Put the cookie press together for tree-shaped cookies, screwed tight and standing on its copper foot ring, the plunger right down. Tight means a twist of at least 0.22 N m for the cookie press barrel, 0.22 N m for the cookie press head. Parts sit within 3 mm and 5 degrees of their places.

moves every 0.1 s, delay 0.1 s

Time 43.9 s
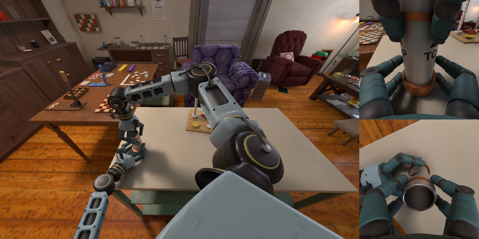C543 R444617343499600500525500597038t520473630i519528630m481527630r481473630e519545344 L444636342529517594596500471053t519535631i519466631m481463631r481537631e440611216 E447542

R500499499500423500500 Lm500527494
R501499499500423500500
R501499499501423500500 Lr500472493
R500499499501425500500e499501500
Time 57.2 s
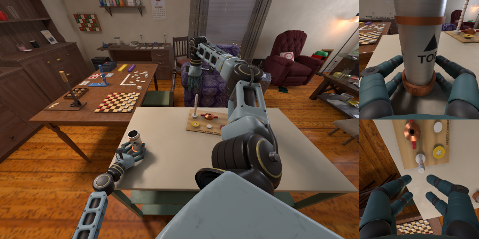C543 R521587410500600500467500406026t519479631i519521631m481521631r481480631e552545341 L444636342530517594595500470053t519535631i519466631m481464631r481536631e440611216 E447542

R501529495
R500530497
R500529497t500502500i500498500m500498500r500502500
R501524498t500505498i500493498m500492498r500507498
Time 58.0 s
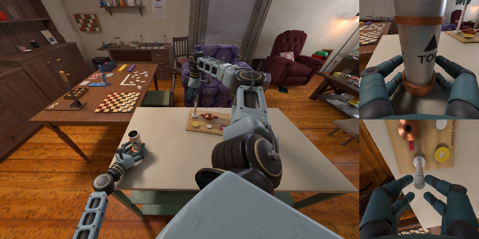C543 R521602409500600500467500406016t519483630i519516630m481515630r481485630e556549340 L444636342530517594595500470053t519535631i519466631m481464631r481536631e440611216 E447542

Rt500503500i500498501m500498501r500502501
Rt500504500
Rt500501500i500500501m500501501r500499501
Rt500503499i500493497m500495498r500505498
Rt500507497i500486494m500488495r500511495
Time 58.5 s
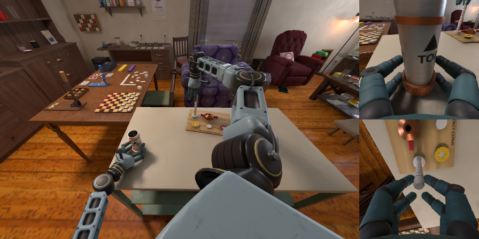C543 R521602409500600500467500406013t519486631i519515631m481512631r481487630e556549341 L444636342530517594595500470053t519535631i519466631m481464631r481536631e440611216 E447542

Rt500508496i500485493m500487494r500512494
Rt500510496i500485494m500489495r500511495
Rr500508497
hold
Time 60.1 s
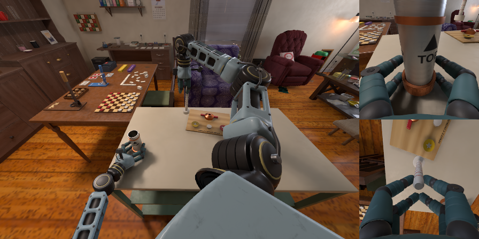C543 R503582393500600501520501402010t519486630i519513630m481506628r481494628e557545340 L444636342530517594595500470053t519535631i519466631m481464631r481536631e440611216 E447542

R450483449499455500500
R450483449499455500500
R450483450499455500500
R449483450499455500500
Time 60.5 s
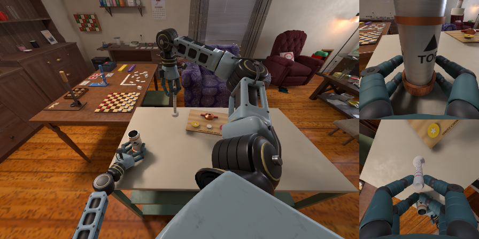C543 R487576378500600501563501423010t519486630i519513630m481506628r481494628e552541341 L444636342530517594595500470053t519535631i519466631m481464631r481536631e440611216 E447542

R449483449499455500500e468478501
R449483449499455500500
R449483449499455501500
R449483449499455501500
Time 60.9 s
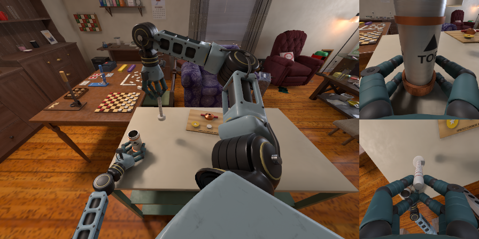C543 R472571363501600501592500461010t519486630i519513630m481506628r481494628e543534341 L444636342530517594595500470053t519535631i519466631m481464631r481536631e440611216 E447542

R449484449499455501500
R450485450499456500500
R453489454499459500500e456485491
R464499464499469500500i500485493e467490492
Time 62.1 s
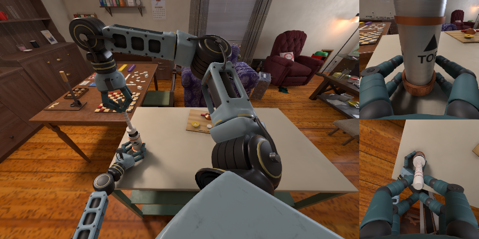C543 R446567338500600500593500537010t519486630i519513630m481506628r481494628e521526339 L444636342530517594595500470053t519535631i519466631m481464631r481536631e440611216 E447542

hold
R501505498
R501512498
R501518499
R501522499
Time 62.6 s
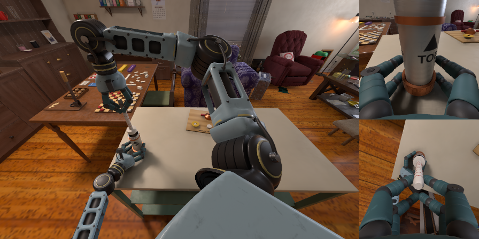C543 R446569338500600500593500537010t519486630i519513630m481506628r481494628e522527339 L444636342530517594595500470053t519535631i519466631m481464631r481536631e440611216 E447542

R501527499
R501533498
R500540497
R500545498
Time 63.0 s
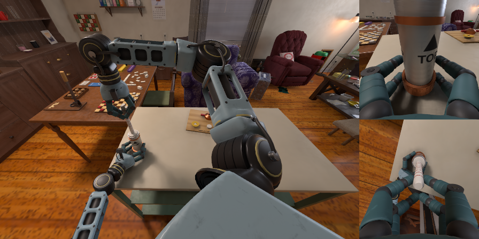C543 R446577338500600500593500537010t519486630i519513630m481506628r481494628e523530340 L444636342530517594595500470053t519535631i519466631m481464631r481536631e440611216 E447542

R500547498
R501547498
R501540498
R501532498e498508502
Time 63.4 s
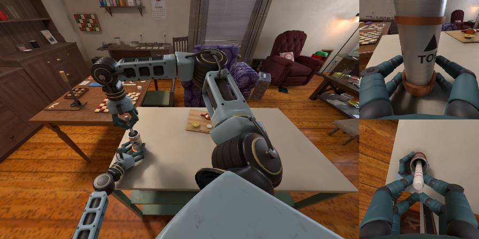C543 R446592338500600500593500537010t519486630i519513630m481506628r481494628e523535342 L444636342530517594595500470053t519535631i519466631m481464631r481536631e440611216 E447542

R501522498
R500515498
R500508498
hold
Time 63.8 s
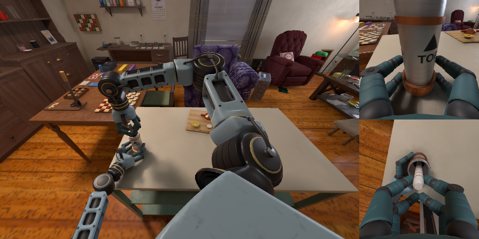C543 R446601338500600500593500537010t519486630i519513630m481506628r481494628e522538343 L444636342530517594595500470053t519535631i519466631m481464631r481536631e440611216 E447542

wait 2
Rt500504499i500492497m500496499r500504499
Rt500501500i500501500m500499500r500499500
Rt500498500i500502500m500502500r500498500
Rt500496500i500504500m500504500r500496500
Rt500493500i500506500m500509501r500492501
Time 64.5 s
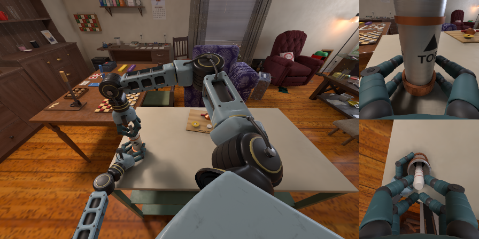C543 R446602338500600500593500537013t519485631i519515630m481507629r481492629e522538343 L444636343530517594595500470053t519535631i519466631m481464631r481536631e440611216 E447542

Ri500506501m500511502r500490502
Rt500497500m500510502r500491502
Rr500493502
R501493499t500489500i500512500m500515501r500485501
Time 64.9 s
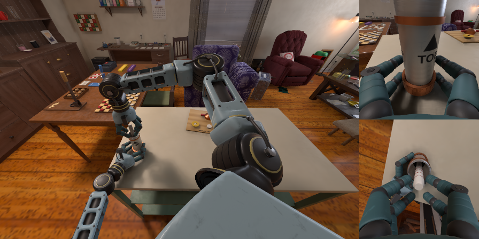C543 R446602338500600500593500537025t519479631i519520631m481516630r481484630e522538343 L444636342530517594595500470053t519535631i519466631m481464631r481536631e440611216 E447542

R501483499t500481501i500519500m500521501r500479501
R502467500t500483500
R503451501500499500500t500490500r500488500
R513449507500497500500
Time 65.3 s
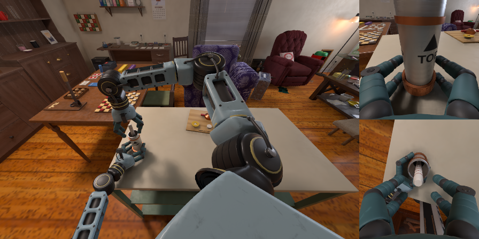C543 R446598338500600500593500537055t519464631i519535631m481534631r481466631e523537343 L444636342530517594595500470053t519535631i519466631m481464631r481536631e440611216 E447542

R530462517500494500500
R545482527500491499500
R554501533500489499500m500501500
R558514536500488499500
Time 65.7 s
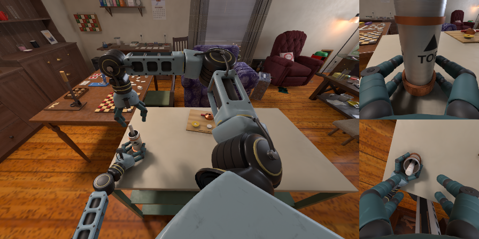C543 R453585343499600500591501542062t519460631i519539631m481539631r481461631e531535343 L444636343530517594595500470053t519535631i519466631m481464631r481536631e440611217 E447542

R559520536500487499500
R560523537500487499500
R560523537500487499500
R560524537500487499500
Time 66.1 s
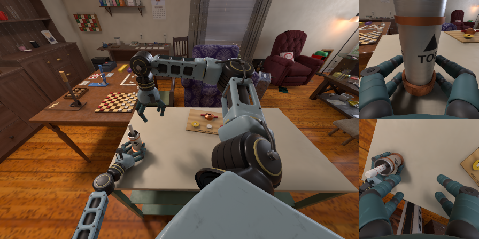C543 R471590354499600500584501554062t519460631i519539631m481539631r481461631e547543343 L444636342530517594595500470053t519535631i519466631m481464631r481536631e440611216 E447542

R560524536501488499500
R560524536501488499500
R560523536501488499500
R560523537500487499500
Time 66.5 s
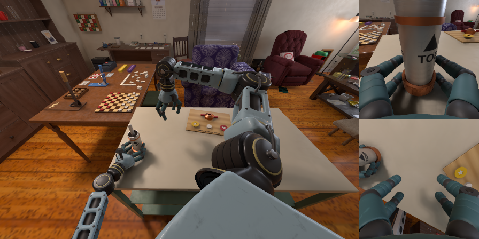C543 R490598366499600500576501565062t519460631i519539631m481539631r481461631e561551339 L444636342530517594595500470053t519535631i519466631m481464631r481536631e440611216 E447542

R560523537500487499500
R560523537501487500500
R560523537501488500500e518515486
R560523537501488500500e513514489
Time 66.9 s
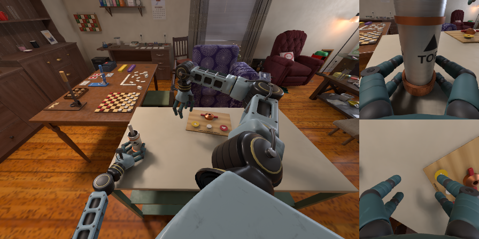C543 R508605378500600499566501575062t519460631i519539631m481539631r481461631e570557334 L444636342530517594595500470053t519535631i519466631m481464631r481536631e440611216 E447542

R560523537501488499500
R559523537501487499500
R559524537501487499500
R559523537501487499500
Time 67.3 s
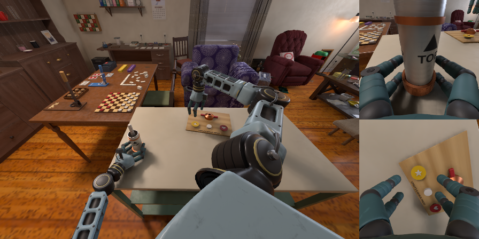C543 R527612390499600499556501583062t519460631i519539631m481539631r481461631e574561330 L444636342530517594595500470053t519535631i519466631m481464631r481536631e440611216 E447542

R558522536501488499500
R552519532502489499500
R542515526502491499500
R530509518
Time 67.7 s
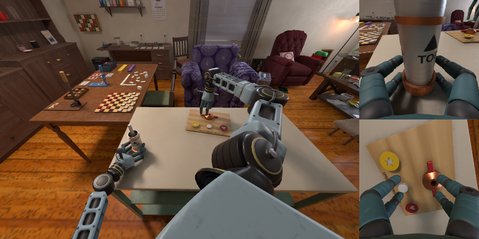C543 R544620402499600498544502590062t519460631i519539631m481539631r481461631e573560331 L444636342530517594595500470053t519535631i519466631m481464631r481536631e440611216 E447542

R517504510
hold
hold
hold
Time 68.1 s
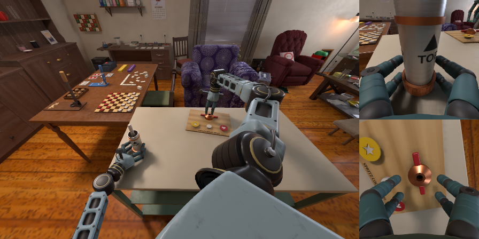C543 R552622406500600499540501592062t519460631i519539631m481539631r481461631e571559333 L444636342530517594595500470053t519535631i519466631m481464631r481536631e440611216 E447542

hold
R500507498500499500500
R500516498
R500524498501499500500
R500527498501499500500
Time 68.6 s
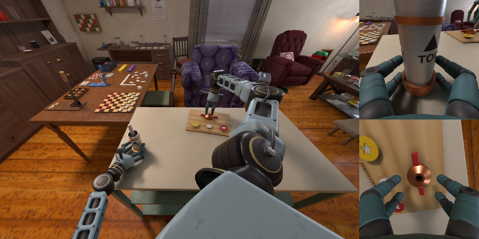C543 R552624407500600500539500592062t519460631i519539631m481539631r481461631e571559333 L444636342530517594595500470053t519535631i519466631m481464631r481536631e440611216 E447542

R500527498
R500525498t500505500i500495500m500495500r500505500
R500521499
R500516499t500505500i500495500
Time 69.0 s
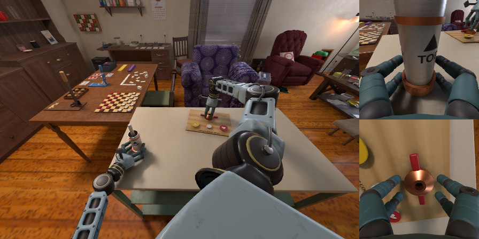C543 R552633407500600500539500592061t519461631i519539631m481539631r481461631e569558334 L444636342530517594595500470053t519535631i519466631m481464631r481536631e440611216 E447542

R501510498t500504499i500494499m500494499r500506499
Rt500510499i500485498m500485498r500515498
Rt500501500i500499500m500499500r500501500
Rt500503500i500495500m500494500r500506500
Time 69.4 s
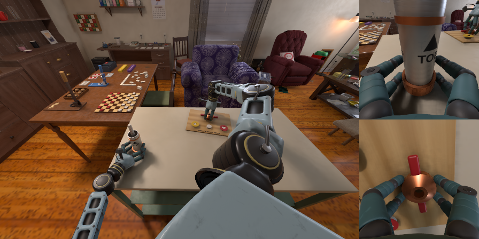C543 R552638407500600500539500592048t519468631i519532631m481532631r481467631e568558335 L444636342530517594595500470053t519535631i519466631m481464631r481536631e440611216 E447542

Rt500513497i500479495m500479495r500521495
Rt500523493i500465487m500465487r500535487
Rt500526492i500461484m500461484r500539484
R500499499t500523493i500464486m500464486r500537486
Rt499521494i500467487m500466487r500534487
Rt499519495i500469489m500469489r500532489
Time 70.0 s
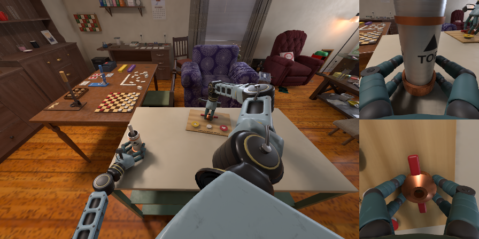C543 R552638407500600500539499592044t520470630i519530631m481530631r481470631e568558335 L444636342530517594595500470053t519535631i519466631m481464631r481536631e440611216 E447542

Rt499518495i500470490m500470490r500530490
Rt499518496i500471491m500471491r500529491
Rt499517496i500472491m500472491
Rr500528491
R500497498
R500488498
R498476497500499500500
R489461494500495500500
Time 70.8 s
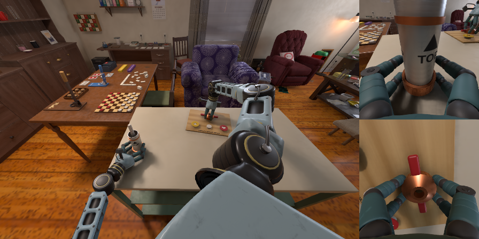C543 R552637407500600500539500592044t519470630i519530631m481530631r481469631e568558335 L444636342530517594595500470053t519535631i519466631m481464631r481536631e440611216 E447542

R479451490500491500500
R464453485500484500500
R451459481500479500500
R442467478500474500500
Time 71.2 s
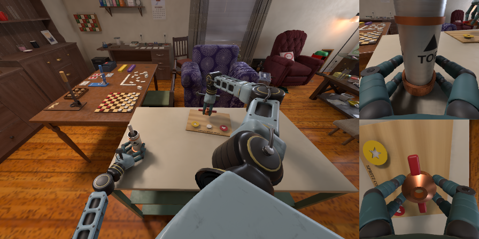C543 R544623404500600501528499596044t519470630i519530631m481530631r481469631e571559332 L443636342530517594595500470053t519535631i519466631m481464631r481536631e440611216 E447542

R437472476500472500500
R435475475500471500500
R434476474499471500500
R434477472499471500500
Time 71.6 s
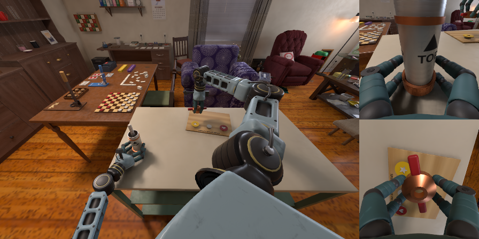C543 R525614397500600501499499600044t519470630i519530631m481530631r481469631e570557333 L444636342530517594595500470053t519535631i519466631m481464631r481536631e440611216 E447542

R434477471499471501500
R436477469500471501500
R437476467500471501500
R438476465500471501500
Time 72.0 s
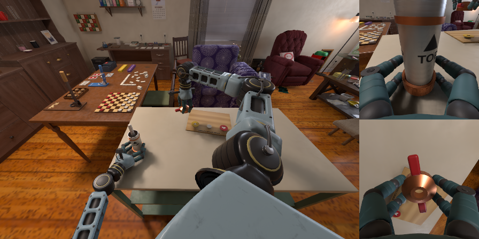C543 R505607389500600501468499595044t519470630i519530631m481530631r481469631e564554337 L444636342530517594595500470053t519535631i519466631m481464631r481536631e440611216 E447542

R440476463499471500500
R441477461499471500500
R443477459499471500500e466485510
R444477457500471501500e466483508
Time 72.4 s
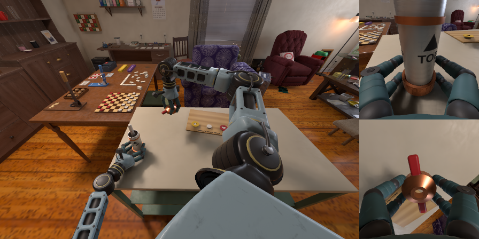C543 R486600378500600500440500580044t519470630i519530631m481530631r481469631e555550341 L444636342530517594595500470053t519535631i519466631m481464631r481536631e440611216 E447542

R446476455500471501500
R447476454500471501500
R448476453499471500500
R448477452499471500500
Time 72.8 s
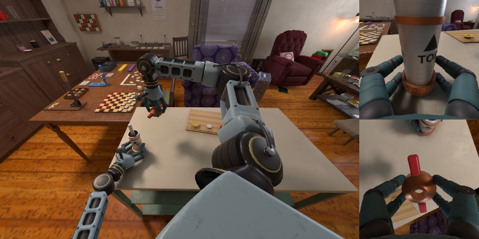C543 R469593365500600501418499557044t519470630i519530631m481530631r481469631e544545344 L444636342530517594595500470053t519535631i519466631m481464631r481536631e440611216 E447542

R448477451499471500500
R450479452500472500500e454482496
R453482455500474501500i501472491m501472491r501528491
R464493465500480501500i501472491m501472491r501528491
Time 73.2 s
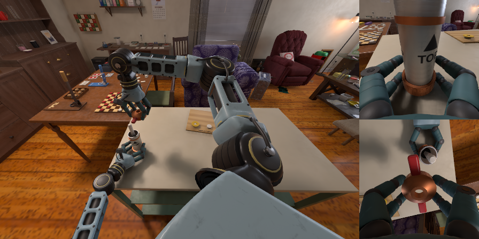C543 R452586350500600500404500529044t519470630i519530631m481530631r481469631e530540344 L444636342530517594595500470053t519535631i519466631m481464631r481536631e440611216 E447542

R476505476500487501500i501472491m501472491r501528491
R488509487i501472491m501472491r501528491
Ri501472491m501472491r501528491
R499503497i501472491m501472491r501528491
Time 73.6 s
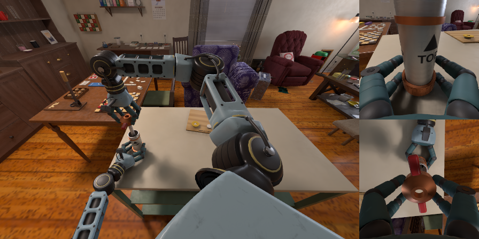C543 R445587343500600500401500515044t519470630i519530631m481530631r481469631e521538343 L444636343530517594595500470053t519535631i519466631m481464631r481536631e440611216 E447542

R500500498500499500500i501472491m501472491r501528491
Ri501472491m501472491r501528491
Ri501472491m501472491r501528491
Ri502472491m502472491r502528491
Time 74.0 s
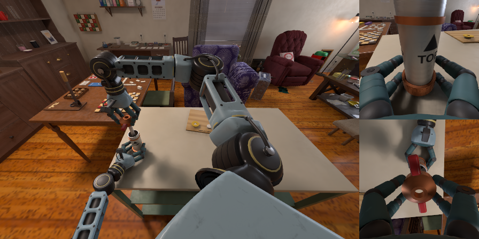C543 R444587343500600500401500514044t519470630i519530631m481530631r481469631e521538343 L444636342530517594595500470053t519535631i519466631m481464631r481536631e440611216 E447542

R501500499i502472491m502472491r502528491
R500506499500497500500i502472491m502472491r502528491
R500514499500493500500i502472491m502472491r502528491
R500520499500492500500i502472491m502472491r502528491
R500523499i502472491m502472491r502528491
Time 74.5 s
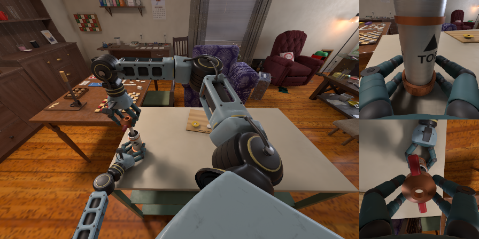C543 R444590343500600500400500510044t519470630i519530631m481530631r481469631e521539343 L444636342530517594595500470053t519535631i519466631m481464631r481536631e440611216 E447542

R500525499500496500500i502472491m502472491r502528491
R501526499i502472491m502472491r502528491
R501529499i502472491m502472491r502528491
R501529499t499516496i502472491m502472491r502528491
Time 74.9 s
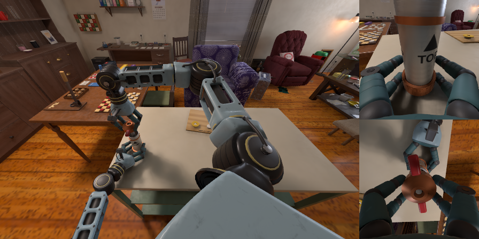C543 R444598343500600500400500505044t519470630i519530631m481530631r481469631e521542344 L444636342530517594595500470053t519535631i519466631m481464631r481536631e440611216 E447542

R501526498i502472491m502472491r502528491
R500520499i502472491m502472491r502528491
R500514498t499517496i502472491m502472491r502528491
R500510499i502472491m502472491r502529491
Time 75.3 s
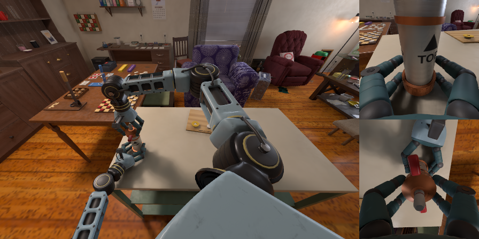C543 R444606343500600500400500505044t519470630i519530631m481530631r481469631e521545344 L444636342530517594595500470053t519535631i519466631m481464631r481536631e440611216 E447542

R500507498i502472491m502472491r502529491
Ri502472491m502472491r502528491
Ri502472491m502472491r502528491
Ri502472491m502472491r502528491
